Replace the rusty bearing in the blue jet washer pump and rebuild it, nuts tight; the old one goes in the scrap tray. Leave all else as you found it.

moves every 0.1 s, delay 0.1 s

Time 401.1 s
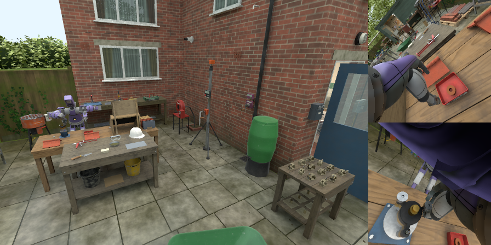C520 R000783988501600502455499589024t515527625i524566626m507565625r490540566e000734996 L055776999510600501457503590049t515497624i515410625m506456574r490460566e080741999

R499499499499485501500t500502500i500499500
Rt500506498i499497499m500499499r500500499
R499500499t501513496i499494498m499496497r500500497
R499500499499502501500t501518494i498491497m499493496
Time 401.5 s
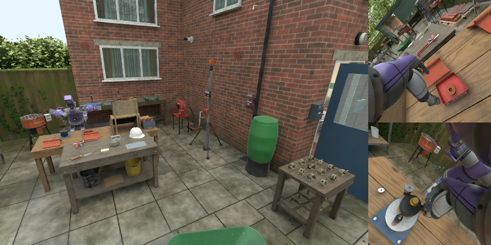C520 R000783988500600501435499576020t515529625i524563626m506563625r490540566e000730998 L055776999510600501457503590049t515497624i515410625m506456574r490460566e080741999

R499500500500519500500r500500497
R499499500500541500500i499491497m500492497r500500497e479500496
R499499500500553500500
R500499500500556500500r500500497e458498497
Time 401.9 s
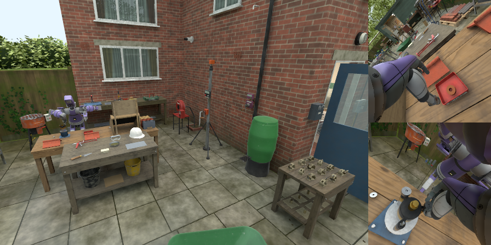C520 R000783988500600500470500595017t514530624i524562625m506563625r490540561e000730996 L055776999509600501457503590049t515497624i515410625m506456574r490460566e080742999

R500499500500556500500e451502498
R500500500500557500500t504516495i498492498r500501497e445509500
R500499500500558499500
R500499500500556499500
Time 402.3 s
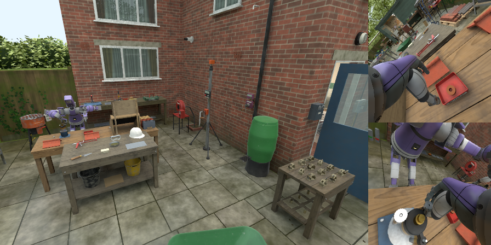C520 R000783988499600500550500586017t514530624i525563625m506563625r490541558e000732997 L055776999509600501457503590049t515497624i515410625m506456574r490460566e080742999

R500500500500556499500i498491497r500501498
R500500500499557499500
R500499500499551499500
R500499500500543499500
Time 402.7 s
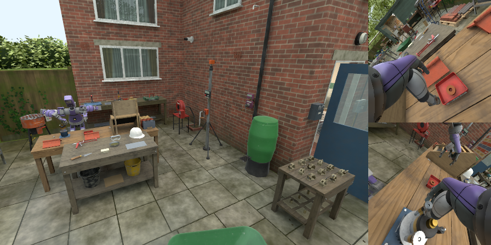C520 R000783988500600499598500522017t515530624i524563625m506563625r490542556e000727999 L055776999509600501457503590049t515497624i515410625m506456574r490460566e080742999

R500499500500538499500
R500499500500537500500e497483509
R500500500501537500500e501493503
R500500500500538500500t501514496i498492498m500493498r500501500e505501497
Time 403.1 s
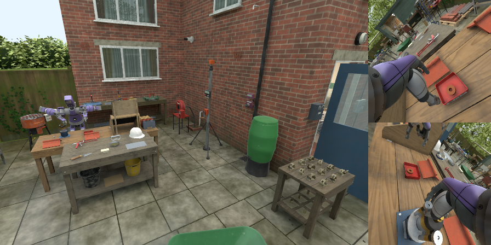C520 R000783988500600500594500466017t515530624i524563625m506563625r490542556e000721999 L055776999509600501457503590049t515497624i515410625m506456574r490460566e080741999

R500500500500543500500t500506498i499497499m500497499e513507491
R500500499500548500500t500499500i500501500m500501500r500499500e523511485
R501499499500524500500r500499500e511524485
R501500499500482500500t501499500i500502500m500502500
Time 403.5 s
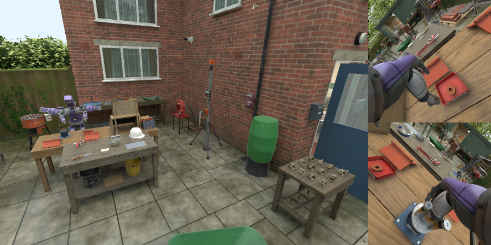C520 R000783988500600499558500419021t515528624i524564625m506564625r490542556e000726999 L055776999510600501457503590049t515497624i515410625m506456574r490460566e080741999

R499501499500458500500t501499500i500503500m500502500
R499500500500452499500t500497500i500504500m500504500
R500499500500453499500m500503500
R501499499500454499500t500499500i500502500r500500501
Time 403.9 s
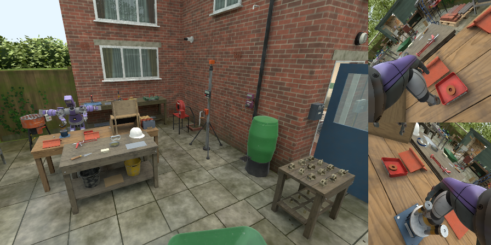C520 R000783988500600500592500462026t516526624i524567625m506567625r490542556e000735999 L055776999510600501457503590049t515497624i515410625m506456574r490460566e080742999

R500500499500454499500r500499505
R500500499500452500500t499500500r500498507
R500500499500448500500t500499500m500501500r500498506
R501500500500445500500r500500505
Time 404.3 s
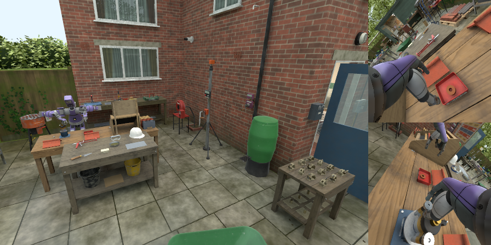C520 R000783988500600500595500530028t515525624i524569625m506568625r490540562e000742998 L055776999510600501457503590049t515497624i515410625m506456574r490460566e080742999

R501501501500443500500r500500503e548506485
R501501501500443500500
R500500500499444500500t499500500r500500501e553500492
R500501499499444501500t498504500i499494500m500495500
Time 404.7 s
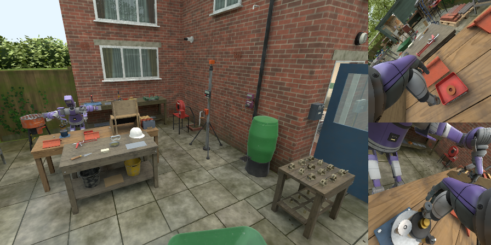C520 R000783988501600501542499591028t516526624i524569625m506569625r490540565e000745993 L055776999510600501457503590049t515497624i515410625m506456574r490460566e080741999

R500501499499443501500e552494500
R501501500499444501500t500504500i500494500m500495500e546476506 Le500500500
R501500500499445501500t500499500i500496500m500495500e539457513
R500499499498467501500t500506499i500497499m500498499e524459513
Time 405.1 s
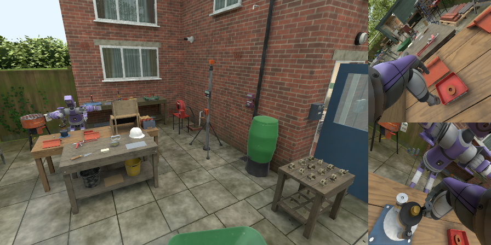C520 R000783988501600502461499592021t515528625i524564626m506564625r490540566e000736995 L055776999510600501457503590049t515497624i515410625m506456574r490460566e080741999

R498499499499508501500t500512497i499493498m500497498r500500497e500478505
R498500498499542501500t501517495i498491496m500496497
R498500498499555500500t502517495i498491497m500495498r500500497
R499499499500557500500t505517495i498490497m500493498r500500497
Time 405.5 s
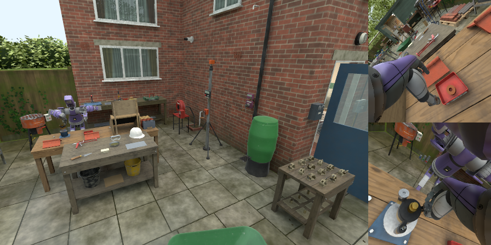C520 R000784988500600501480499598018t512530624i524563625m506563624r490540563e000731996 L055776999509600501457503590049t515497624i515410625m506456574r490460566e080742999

R499499500500558500500e446506499
R499499500500558500500r500500497
R498499500500559500500t506516495m500494498r500501497
R498499500500557500500
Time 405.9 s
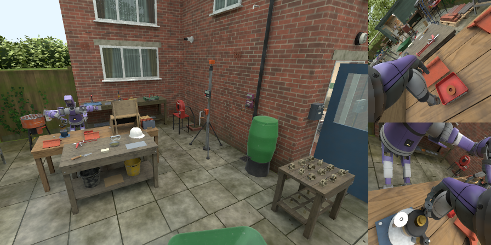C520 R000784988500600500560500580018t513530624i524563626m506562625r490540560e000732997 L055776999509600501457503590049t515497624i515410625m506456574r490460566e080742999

R499499500500555499500
R499499500500553499500i498489496r500501498
R499499501500545499500
R500499501500540499500
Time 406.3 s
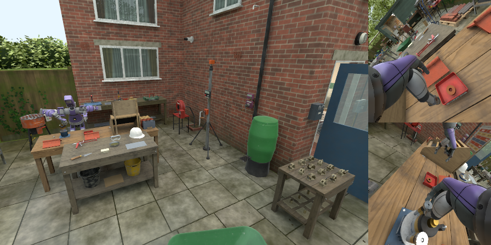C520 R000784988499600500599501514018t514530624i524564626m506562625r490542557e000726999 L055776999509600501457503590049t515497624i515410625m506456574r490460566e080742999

R500499501500538499500e493480512
R500499502500538499500e497488507
R500499502500538500500e500497501
R501499501499540500500t503510498i499493499m500497499r500501500e508505494
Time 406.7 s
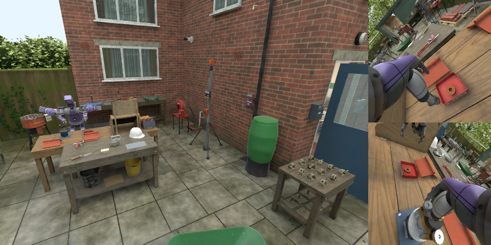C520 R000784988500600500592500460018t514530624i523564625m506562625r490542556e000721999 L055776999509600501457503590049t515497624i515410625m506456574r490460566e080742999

R501499501499546500500t500502500i500499500m500499500r500501500e517511487
R501499501499545499500t500499500i500501500m500501500r500499500e524511485
R501499500499528499500t500499500i500501500m500501500r500499500
Rt501498500i500502500m500502500
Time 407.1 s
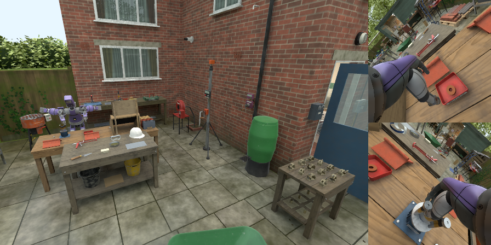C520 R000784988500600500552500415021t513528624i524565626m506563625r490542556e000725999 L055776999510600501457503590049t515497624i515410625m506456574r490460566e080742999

Rt501498500i500503500m500503500
Rt502498500i500503500m500503500
hold
R500500500500495500500m500502500r500499503
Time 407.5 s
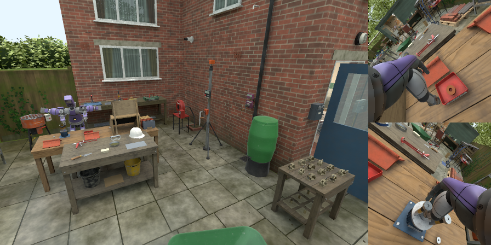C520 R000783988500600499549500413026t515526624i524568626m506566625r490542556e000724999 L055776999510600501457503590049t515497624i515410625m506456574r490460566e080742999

R500500501500477500500m500502500r500499505
R500500501501459500500m500502500r500500506
R499500500500452500500r500499506
R500500499500453499500
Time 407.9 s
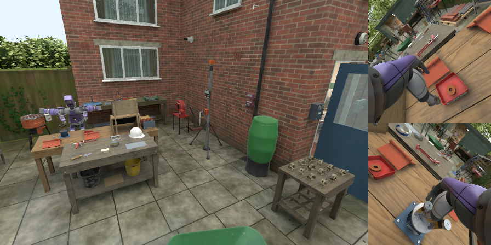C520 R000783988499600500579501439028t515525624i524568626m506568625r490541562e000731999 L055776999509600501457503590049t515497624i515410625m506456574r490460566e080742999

R501500499500455499500r500499503
R501500499500457499500e502529492
R500500499500455499500
R499501499500452500500
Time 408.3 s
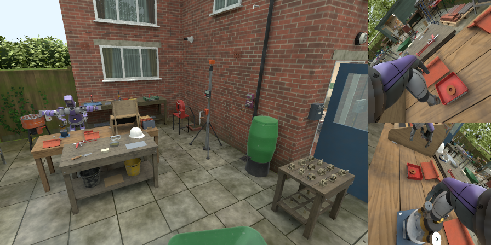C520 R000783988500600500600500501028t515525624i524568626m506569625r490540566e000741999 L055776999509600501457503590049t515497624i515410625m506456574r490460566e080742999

R500499500500449500500
R501500501500446500500
R501500500500447500500e546504487
R500501500500448500500
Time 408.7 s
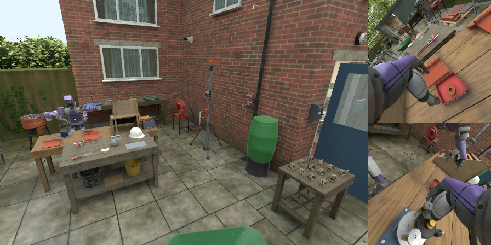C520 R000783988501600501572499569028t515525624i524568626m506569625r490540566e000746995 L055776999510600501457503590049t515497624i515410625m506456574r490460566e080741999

R500501500499448500500t499504500i500493499m500496500e550495493
R500502499499448501500t499504500
R500500499499448501500t499504500i500494500m500496500e546492501
R501500500499447501500t499500500i499500500m500495500e543482504
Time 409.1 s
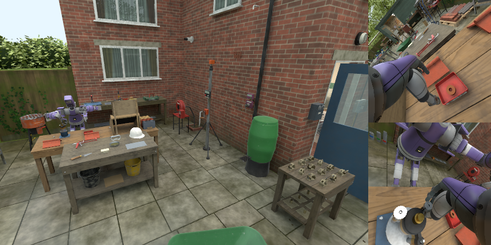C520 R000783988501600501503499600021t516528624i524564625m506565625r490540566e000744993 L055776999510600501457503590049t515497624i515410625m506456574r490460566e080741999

R500500500498467501500t499502500i499499500m500499500e526473506 Le500499501
R500500500499508501500t500509497i499495498m500498498r500501499e495480503
R499500499499539501500t501516495i499492497m500496497r500500497
R498500499499551501500t501510497i500495498m500498499
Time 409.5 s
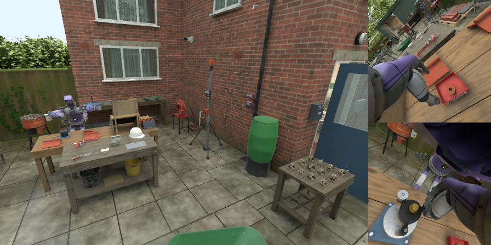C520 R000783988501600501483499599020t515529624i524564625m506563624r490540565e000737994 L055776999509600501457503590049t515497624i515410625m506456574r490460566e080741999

R499500500500553500500t502510497i499494498m500496499r500500497e452496502
R500499500500553500500t504511497m500495499r500500497
R499499500500552500500t504513496i499493498
R499499500500553500500t504515496i499492498m500494498r500501497e452491513
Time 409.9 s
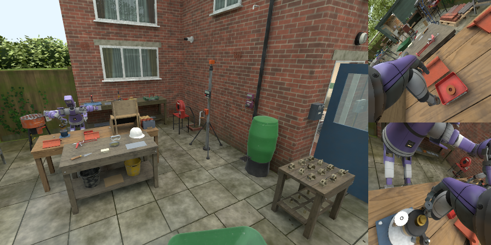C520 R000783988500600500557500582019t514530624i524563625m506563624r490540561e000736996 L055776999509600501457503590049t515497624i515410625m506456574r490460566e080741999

R499500500500551500500t504516496r500501497
R500500500499552500500i498491498
R500500500499551499500r500501498e473479518
R500499501499545499500
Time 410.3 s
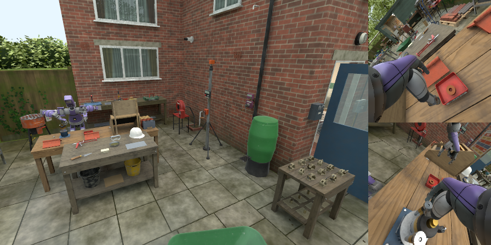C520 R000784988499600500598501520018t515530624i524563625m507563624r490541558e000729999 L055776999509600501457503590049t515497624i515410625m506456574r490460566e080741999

R500500501500540499500
R500500501500539500500t503516495i498491497m499494498r500501499e497489506
R500500501500538500500e501503498
R500500500500540500500t503512497i499493498m500496499e507510492
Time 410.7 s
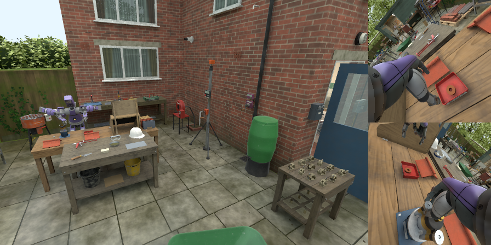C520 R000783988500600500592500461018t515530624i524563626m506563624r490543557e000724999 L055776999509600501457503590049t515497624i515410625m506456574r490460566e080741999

R500500500500544500500t501504499i500498499m500499499e517514487
R501500499500543500500t500499500i500501500m501500500r500499501e524509486
R501500499500510500500t500499500i500501500m500501500
R500500500500471501500t501499500i500502500m500502500
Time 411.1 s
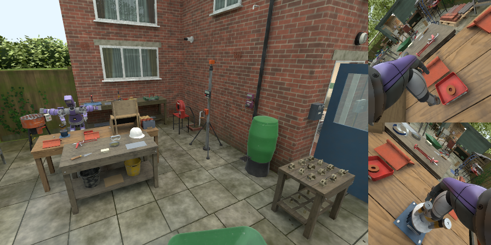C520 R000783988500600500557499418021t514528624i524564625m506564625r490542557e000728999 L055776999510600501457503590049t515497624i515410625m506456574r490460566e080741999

R499500500500454500500t501499500i500503500m500503500
R499500499500453500500t500497500i500504500m500504500
R500500499500455500500i500503500
R501500499500455500500r500499504e502521494
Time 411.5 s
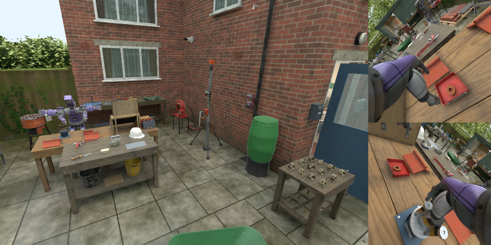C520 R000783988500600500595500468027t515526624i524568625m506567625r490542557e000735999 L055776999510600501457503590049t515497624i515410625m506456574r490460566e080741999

R500500499500454500500r500499505e511528489
R500501500500451500500r500499506
R500501500500448500500r500499505
R500501500500446500500
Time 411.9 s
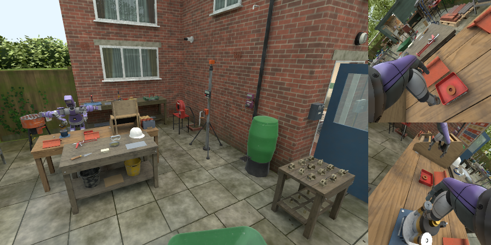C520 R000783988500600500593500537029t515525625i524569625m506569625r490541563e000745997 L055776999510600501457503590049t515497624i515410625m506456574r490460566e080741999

R501500501500446500500r500500502e547503487
R501500501500446500500
R500501499499446500500t498504500i500496500m500497501e552495493
R500502499500447501500t499505500i500495500m500496501
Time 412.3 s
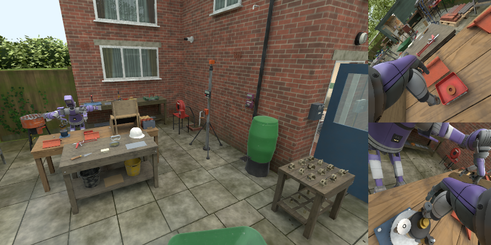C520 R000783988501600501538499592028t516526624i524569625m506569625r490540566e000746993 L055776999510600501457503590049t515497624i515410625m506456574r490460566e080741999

R500500499499454501500t500505500i500495500m500495500e541490501
R500500500499473501500t500500499i500495500m500494500
R499499500499491501500t500505498i499498499m500498499
Rt500512496i499495498m500496498r500500497
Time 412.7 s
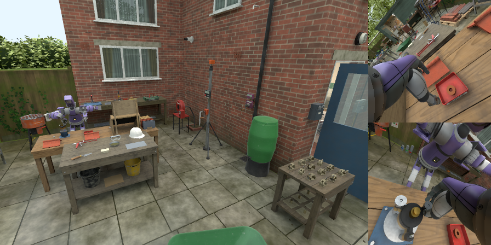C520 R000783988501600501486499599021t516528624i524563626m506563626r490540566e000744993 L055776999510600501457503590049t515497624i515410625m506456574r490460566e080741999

Rt501519495i498494498m500495497
Rt501517495i499493498m500494497r500500497
Rm500493497r500500497
Ri499492498
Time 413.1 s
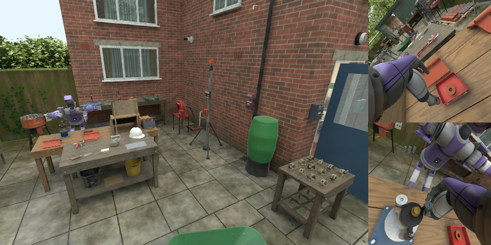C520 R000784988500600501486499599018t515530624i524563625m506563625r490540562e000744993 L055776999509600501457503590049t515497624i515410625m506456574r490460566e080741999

R499499500r500500497
Rr500501497
hold
hold
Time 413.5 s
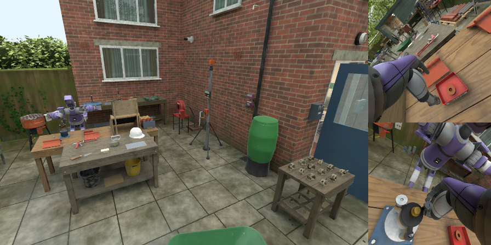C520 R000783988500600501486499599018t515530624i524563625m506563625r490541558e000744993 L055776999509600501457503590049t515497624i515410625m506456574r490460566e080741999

Rr500501498
hold
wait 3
R499499500500522500500t502518494i499491497m499491496r500501499
R499499500499544500500t502521493i498490496m499490496e461500500 Le500501500
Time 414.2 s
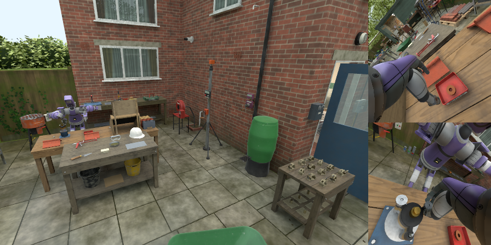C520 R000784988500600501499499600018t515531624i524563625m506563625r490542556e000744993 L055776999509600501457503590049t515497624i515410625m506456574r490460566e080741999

R499499500500552500500
R500499500500554500500e448497506
R500499500500555499500t504520493
R500499500500555499500
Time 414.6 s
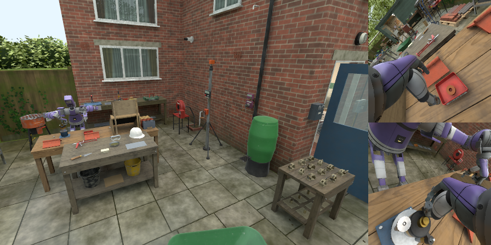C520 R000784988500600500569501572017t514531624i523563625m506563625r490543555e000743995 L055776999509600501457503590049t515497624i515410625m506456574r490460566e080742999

R500499499500554499500e458490515
R500499499500554499500
R500498500500551499500
R500498500500546499500e484483511
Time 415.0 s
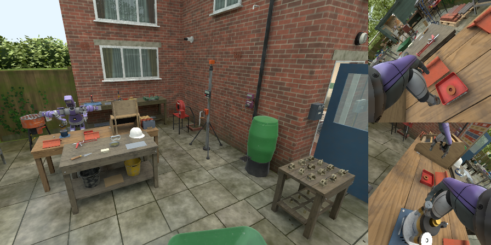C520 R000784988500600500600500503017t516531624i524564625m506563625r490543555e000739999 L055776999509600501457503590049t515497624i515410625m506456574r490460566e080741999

R500499499500544499500
R500499500499545500500
R500499500500547500500t500513496i499492498m500494497e511491497
R500499499500550500500t500503499i500498499m500498499
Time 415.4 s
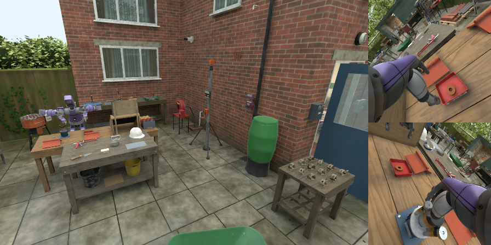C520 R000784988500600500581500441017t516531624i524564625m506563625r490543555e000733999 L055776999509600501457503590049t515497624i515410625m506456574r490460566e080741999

R500498499500540499500t500499500i500501500m500501500
R501499499499502499500t500499500i500502500m500502500
R500499499500467500500t500499500i499502500m500502500
R499500499500453500500t501499500i500503500m500503500
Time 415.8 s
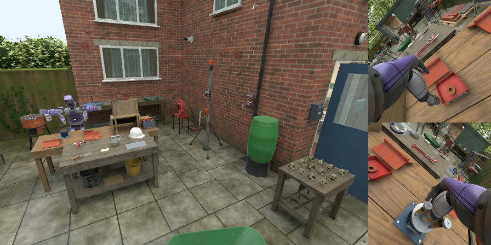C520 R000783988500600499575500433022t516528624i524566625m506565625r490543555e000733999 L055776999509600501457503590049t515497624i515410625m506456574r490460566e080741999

R500500500500453500500e485511504
R501500500501454500500i500501500m500502500
R501499499501455499500t500499500r500500501e504519494
R500500500500453499500t499498500m500501500r500498505
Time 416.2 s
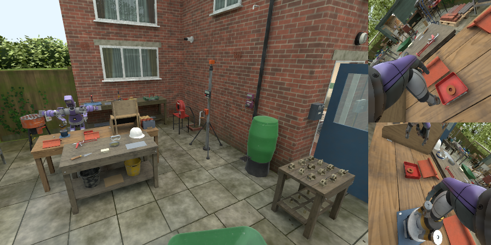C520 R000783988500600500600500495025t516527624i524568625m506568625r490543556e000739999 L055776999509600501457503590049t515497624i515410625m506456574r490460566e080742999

R500501500500450500500r500497506
R501500500500448500500i500501500r500498507
R501500500500447500500m501500500r500499506
R500501500500448500500t500504500i500496500m501496500e545503488
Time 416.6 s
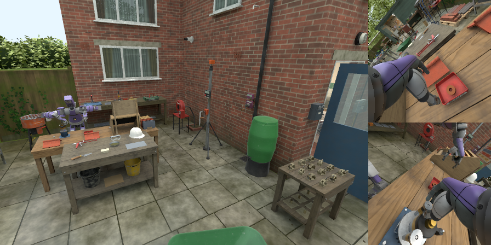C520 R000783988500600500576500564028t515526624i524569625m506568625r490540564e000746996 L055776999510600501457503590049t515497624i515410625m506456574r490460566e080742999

R500501500500447500500i500496500
R500501500499447500500t499504500i500496500m500496500r500500501
R500502500499448501500t499501500i500496500m500495500e549499497
R500500500499474501500t499498500i500496500m500501500
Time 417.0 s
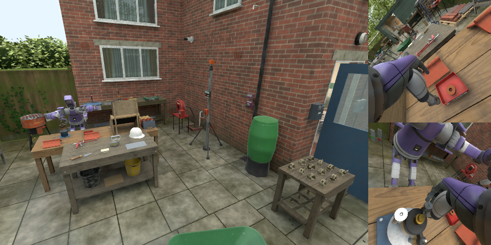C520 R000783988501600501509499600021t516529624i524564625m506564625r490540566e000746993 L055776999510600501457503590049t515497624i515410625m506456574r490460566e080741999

R500500500499516501500t500504499i500499499m500499499
R499500499499543501500t501514496i499496498m500495498r500501498e459500503
R499500499500552500500t502521494i499493498m499491497r500500497
R500500500500553500500t503522493i498491498m499489496r500500497e449498509
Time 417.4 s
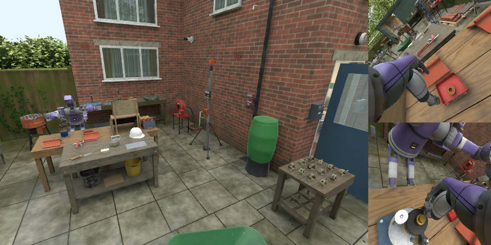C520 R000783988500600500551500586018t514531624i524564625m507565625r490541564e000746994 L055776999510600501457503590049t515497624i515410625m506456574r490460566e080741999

R500500500500553500500t504520493i498490497m499488495r500500497
R500500500500554499500t503517495i498491497m500489496r500500497e456492513
R500500499500553499500t503515496i499493498m500491497r500500497
R500500499500552499500r500501497
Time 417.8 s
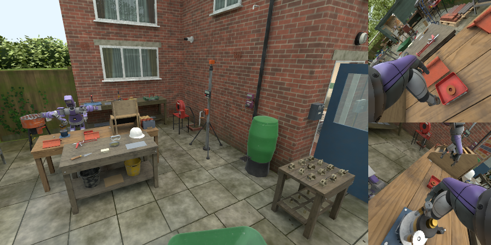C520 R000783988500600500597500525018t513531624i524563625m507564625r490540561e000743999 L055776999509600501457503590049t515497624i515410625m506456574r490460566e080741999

R500500499500549499500t505516495r500501497e482485511
R500500498499548500500t507519493i498492497m499488495r500501497
R500500498499549500500t508522492i498491497m499487494
R500500498500548500500t508521493m499487495r500501498
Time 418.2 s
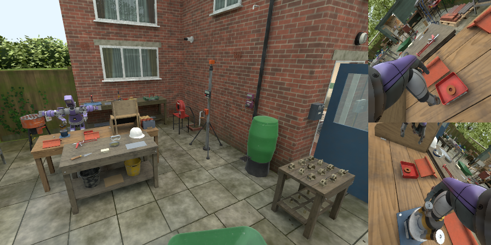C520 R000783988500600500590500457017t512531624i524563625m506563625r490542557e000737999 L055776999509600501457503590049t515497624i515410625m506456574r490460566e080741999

R500500499500551500500t508519494m499490496e523482494
R500500499500546500500t509521493i497490497m499488495r500501499
R500499500499529499500t511521493m500490496
R501499500t513521493i497489496m500492497
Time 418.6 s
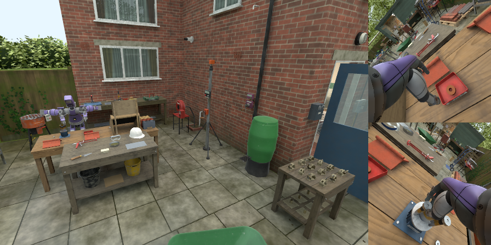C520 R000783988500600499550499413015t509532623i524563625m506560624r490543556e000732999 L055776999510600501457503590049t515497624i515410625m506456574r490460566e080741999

Rt514521493m500493497
hold
Rt509514496i499492498m500498499
Rt502503499i500498499m500500501
R503500502501499500500t500499500i500501500m500501500
Rt500499500i500501500m500502500
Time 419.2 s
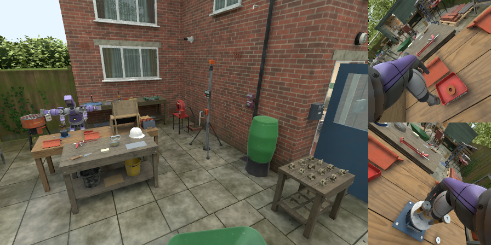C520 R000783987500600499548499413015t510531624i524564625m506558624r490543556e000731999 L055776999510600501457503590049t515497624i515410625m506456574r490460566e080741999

R502497502t501498500i500502500m500503500
R502488502t501498500i500503500m500503500
R498479499t501498500i500503500m500503500
R486475494t503495500i500505500m500508500r500498504
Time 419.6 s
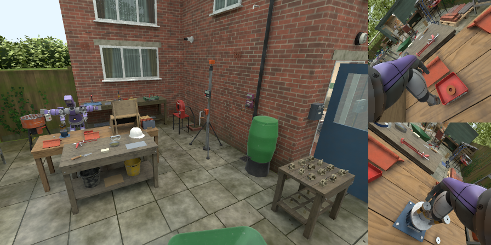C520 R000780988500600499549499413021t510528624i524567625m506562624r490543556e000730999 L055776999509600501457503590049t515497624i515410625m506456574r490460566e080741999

R472479488500501500500t504495500i500503500m500508501r500499505e473497513
R460489483500502500500r500499505e464504517
R454500480t502498501m501503501r500499506
R454513479501502500500r500499505
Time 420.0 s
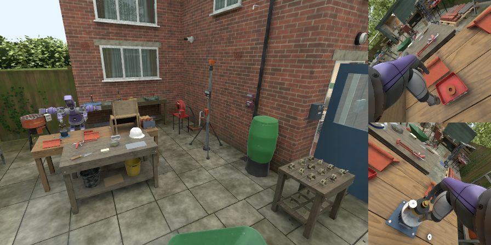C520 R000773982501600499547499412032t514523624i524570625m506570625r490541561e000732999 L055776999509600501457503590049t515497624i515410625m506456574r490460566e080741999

R457524481r500499504
R466534485500502501500t501500500
R473542488
R477546490500501500500
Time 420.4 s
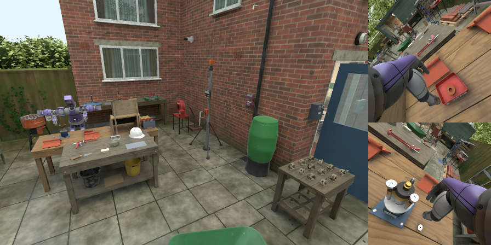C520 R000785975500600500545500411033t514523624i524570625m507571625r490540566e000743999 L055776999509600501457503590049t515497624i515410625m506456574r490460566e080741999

R478548490500502500500e485516513
R478548490
R479547491499502500500
R480545492
